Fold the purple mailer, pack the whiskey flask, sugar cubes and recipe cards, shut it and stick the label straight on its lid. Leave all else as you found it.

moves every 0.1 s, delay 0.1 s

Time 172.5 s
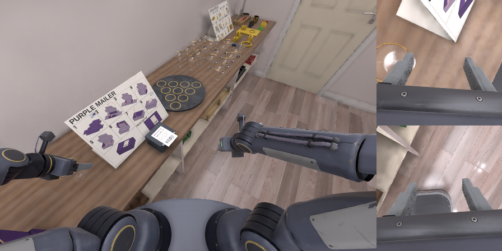C552 R543639329500593538600500500070e575533259 L390638311513589543596499473078e411543228 E500552

L458501510503508500500e468516510
L459502516503508500500
L461504522502508499500
L463505526502508499500
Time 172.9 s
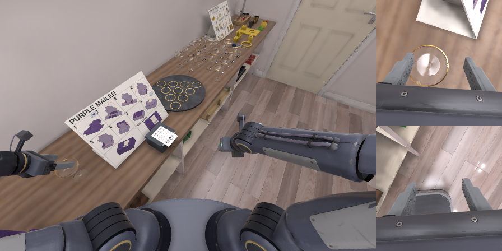C552 R543639329500593538600500500070e575533258 L373638316520587545592500461078e396552232 E500552

L464506530503507499500
L464506532503507499500
L464506533503507499500
L467506532503507499500
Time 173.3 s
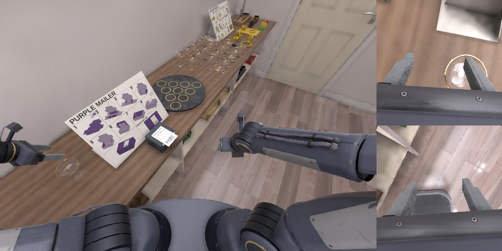C552 R543639329500593538600500500070e575533258 L358641329527585546587499451078e379568240 E500552

L472508534503507499500
L477512537503506500500
L485516540503505500500
L493519541502504500500
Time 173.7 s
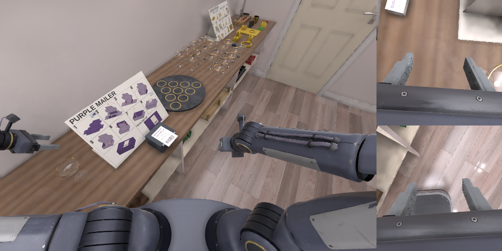C552 R543639329500593538600500500070e576533258 L347646343533583546582499443078e370584255 E500552

L500523544501503500500e495528544
L506527547501502501500
L509528548501502501500
L510528546500502501500
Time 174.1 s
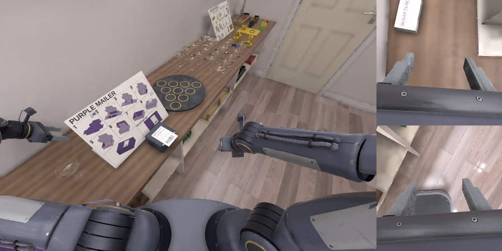C552 R543639329500593538600500500070e576533258 L347656362535582545579500439078e369597274 E500552

L506517528
L503505510
hold
hold
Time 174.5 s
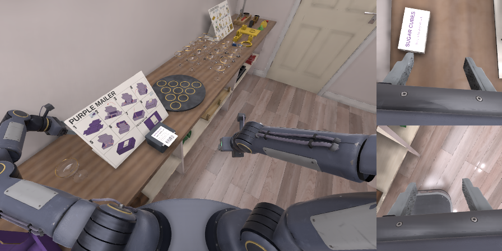C552 R543639329500593538600500500070e576533258 L349662372536582545578500438078e371601281 E500552

hold
hold
hold
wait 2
L507504508
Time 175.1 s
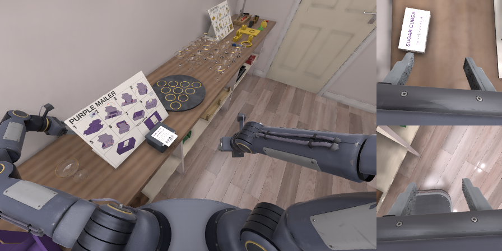C552 R543639329500593538600500500070e576533258 L349662372535582545578500438078e371601281 E500552

L512509518
L515513524
L513513522
L510512516
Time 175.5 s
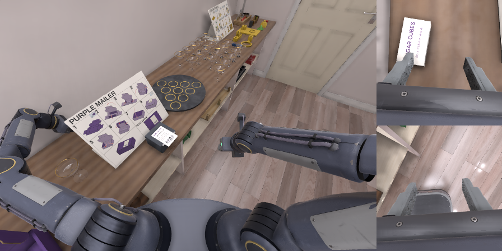C552 R543639329500593538600500500070e576533258 L354667380536582545578500438078e373605288 E500552

L507510510
L504507505
L503505500
L504502495
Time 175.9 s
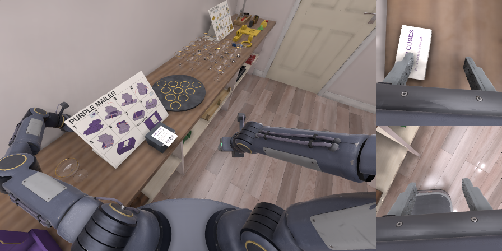C552 R543639329500593538600500500070e576533258 L355671383536582545578500438078e374608290 E500552

L507500491
L509500489
L510500489
L510500488
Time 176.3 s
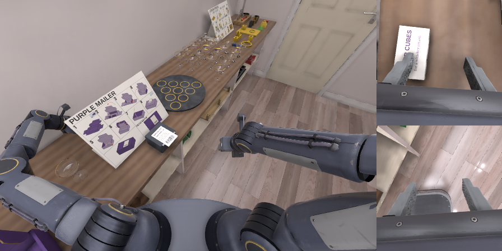C552 R543639329500593538600500500070e576533258 L358671380535582545578501438078e371605285 E500552

L510500488e496492487
L510499488e497490488
L509498489e498490490
L505493492
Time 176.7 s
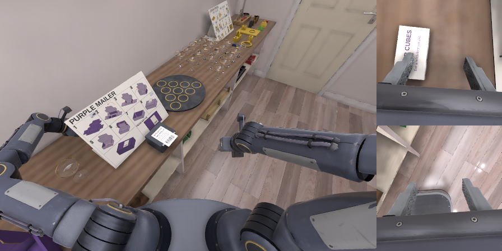C552 R543639329500593538600500500070e575533258 L362671376535582545578501438078e370602280 E500552

L498487497500501499500
L491484502
L485487506500502500500
L480488509500502500500
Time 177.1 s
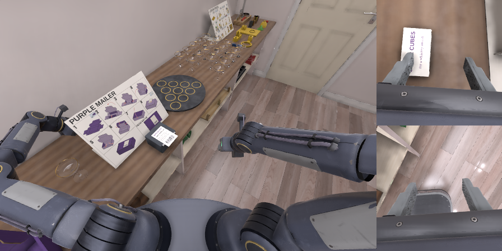C552 R543639329500593538600500500070e575533258 L358666376536582544577500437078e371601282 E500552

L480489510500502500500
L488493506
L496497501
hold
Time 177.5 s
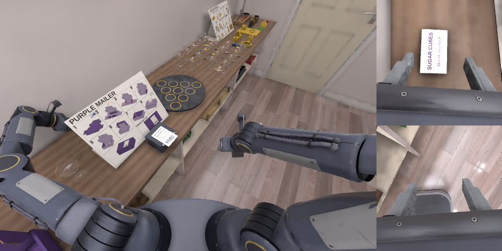C552 R543639329500593538600500500070e576533258 L352664379538582544576500435078e373605288 E500552

hold
L502513508501498501500
L503527516501496501500
L505529514
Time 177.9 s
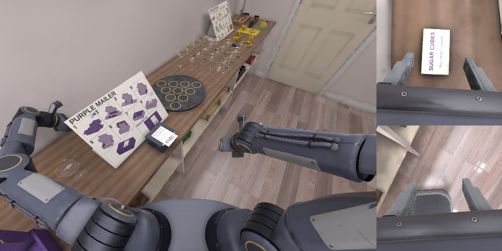C552 R543639329500593538600500500070e576533258 L353669382536582545578501437078e374608291 E500552

L503519507
L502508502
hold
L501499499
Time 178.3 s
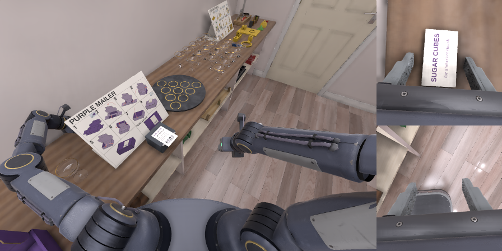C552 R543639329500593538600500500070e576533258 L354675384535582546578501438078e375612293 E500552

L501499498500500500497
hold
hold
hold
L501499500500500500497
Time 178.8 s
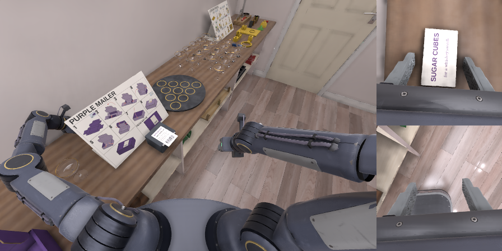C552 R543639329500593538600500500070e576533258 L354675384535582546578501438075e375612293 E500552

hold
L501499499500500500497
hold
L501498499500500500497
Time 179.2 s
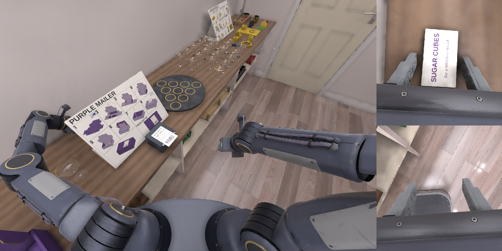C552 R543639329500593538600500500070e576533258 L354675384535582545578500438069e375612293 E500552

hold
L501499499500500500497
L501499499
L501499499500500500497
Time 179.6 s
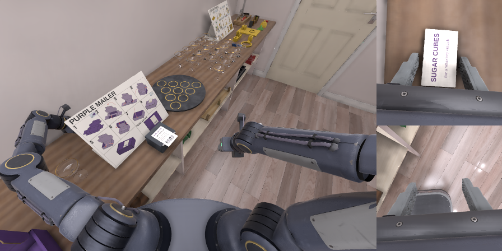C552 R543639329500593538600500500070e576533258 L354675384536582545579500438063e375612293 E500552

hold
L501499499500500501497
hold
L500498499500500500497
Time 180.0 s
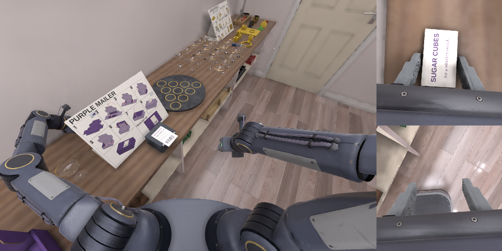C552 R543639329500593538600500500070e576533258 L354675384535582545578501438057e375612293 E500552

L500498499
L501498499500500500497
hold
L501499499500500500497
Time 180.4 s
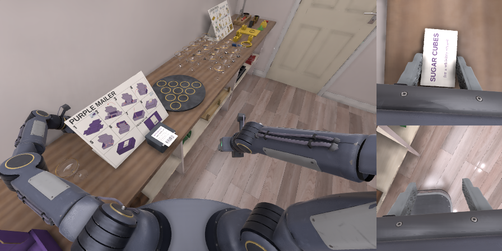C552 R543639329500593538600500500070e576533258 L354675384535582545579500438050e375612293 E500552

hold
L501495498500500500497
L499477493
L497456487
L497446482501499500500
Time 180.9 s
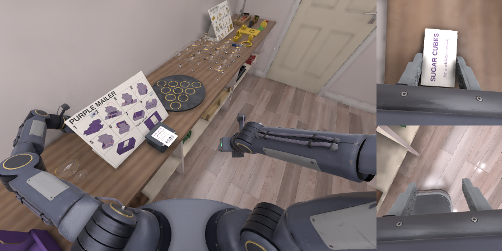C552 R543639329500593538600500500070e576533258 L353669382535582545579500438050e373606289 E500552

L497448478e496462475
L496455472500499500500e496465472
L495462467500498500500e496470467
L494467462500498500500e497473463
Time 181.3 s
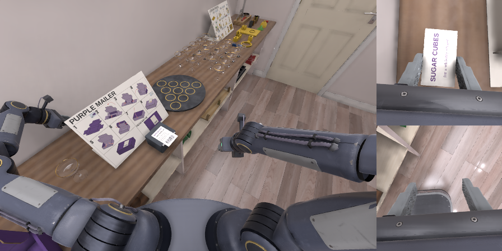C552 R543640329500593538600500500070e575533258 L351650373534582546580501439049e371592277 E500552

L494470459500498500500e500473463
L495471458500498500500
L496473458500497500500
L501476458500497499500
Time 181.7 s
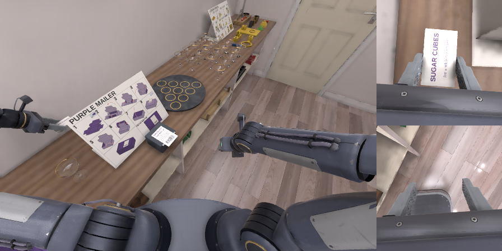C552 R543639329500593538600500500070e576533258 L349638357532582547582501442049e372580261 E500552

L508481459500497499500
L517486460500496500500
L525490461500495500500
L534495462500494500500e529463462
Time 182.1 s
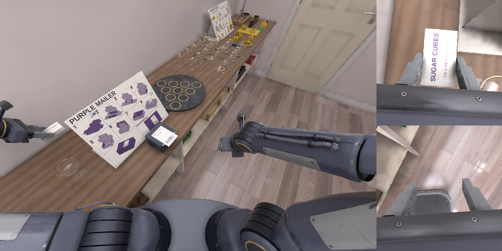C552 R543639329500593538600500500070e576533258 L353631340530582549585501447049e379569244 E500552

L540500462500493500500
L544502462500493500500
L545503462500493499500
L545504463500493499500
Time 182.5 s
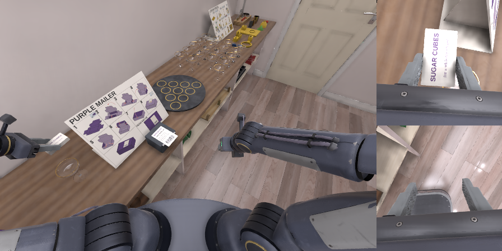C552 R543640329500593538600500500070e575533259 L368631325524582552590501456049e394554231 E500552

L545504465500493499500
L545504471500493499500
L544503479500493500500
L544504489500493500500
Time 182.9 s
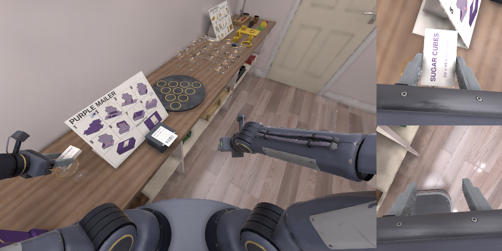C552 R543639329500593538600500500070e575533259 L387633313519582554594501466049e411546220 E500552

L544504499500493500500
L543504509500493499500
L544504515499493499500
L544504520500493500500
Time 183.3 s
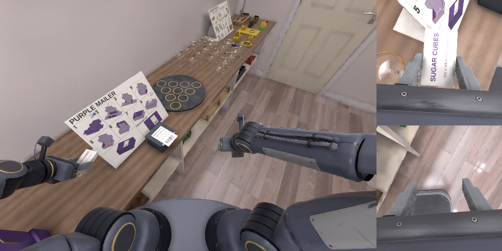C552 R543639329500593538600500500070e575533259 L405635313513582556597501476049e419542221 E500552

L543504521500493500500
L543504521500493500500
L541503520500493500500
L533502516501494500500e508491525
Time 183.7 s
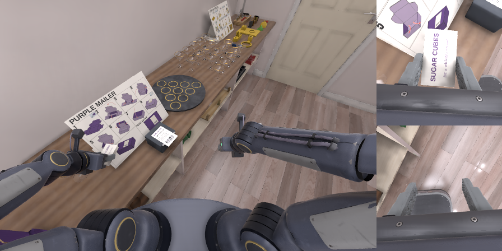C552 R543639329500593538600500500070e575533259 L422637322507583556599501486049e424536233 E500552

L525501512501496499500
L519500510501497499500
L517501509501497500500
L518501509501497500500
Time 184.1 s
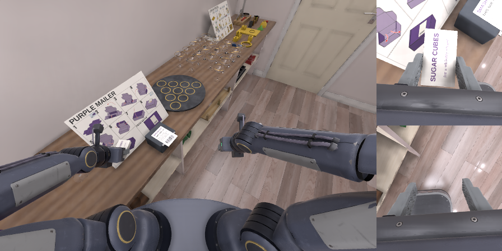C552 R543639329500593538600500500070e575533258 L432638327504582557600501493049e427533241 E500552

L518501508e507496516
L517502507500498499500e504497516
L516502507500497499500e502498516
L516502507500497500500e497500516
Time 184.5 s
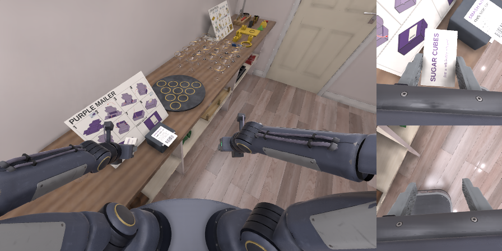C552 R543640329500593538600500500070e575533258 L438639330502582557600501496049e430531247 E500552

L517502508500497500500
L514500507501498499500
L508499505
hold
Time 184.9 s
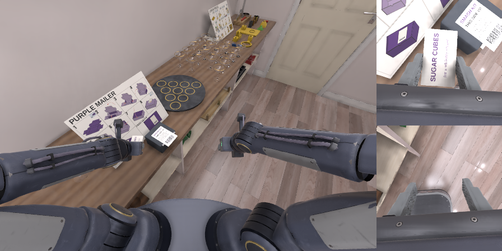C552 R543640329500593538600500500070e575533258 L444640333500582557600500499049e423533252 E500552

L501499499
hold
hold
hold
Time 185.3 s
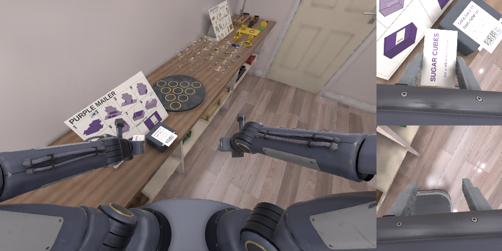C552 R543640329500593538600500500070e575533258 L445640333500582557600500499049e423533252 E500552

hold
L499500499
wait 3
B499500502
B493502511
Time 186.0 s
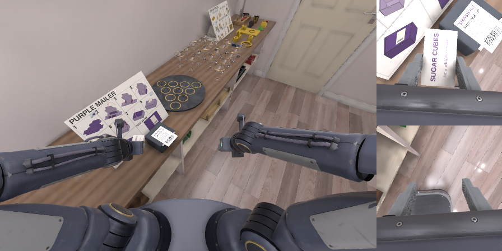C552 R543640329500593538600500500070e575533258 L444640333500582557600500499049e423533252 E500552

B483505526
B472508542
B464511555
B457512565
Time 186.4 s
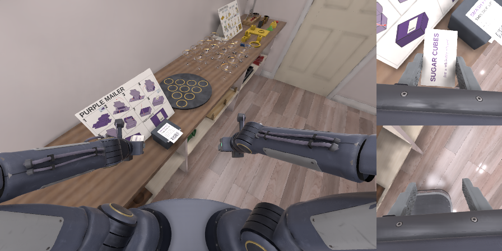C552 R543640328500593538600501500070e574533257 L444640333500582557600500499049e423533248 E500552

B452513573
L500499499501500500500 B451512575
B451512575
B455512570
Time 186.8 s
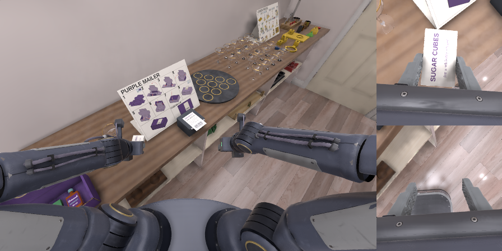C552 R543639329500593538600500500070e574533258 L445640333500582558600500499049e422533248 E500552

B460511562
B466509553
B474507539
B486505523
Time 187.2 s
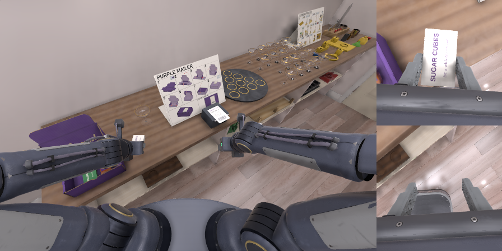C552 R543639329500593538600500500070e575533259 L445640333501581558600500499049e423533251 E500552

B494503511
B496507512
B492516525
B487527542
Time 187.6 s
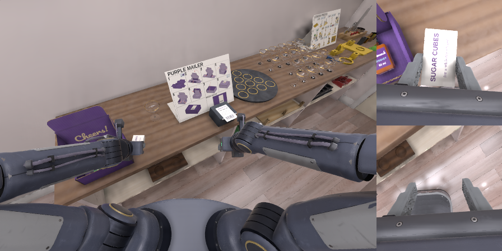C553 R542640329499593538600501500070e572533258 L444640333500582558600500499049e420533250 E500552

L496500497500500500500 B482535555
B478542566
B475545572
B474547576
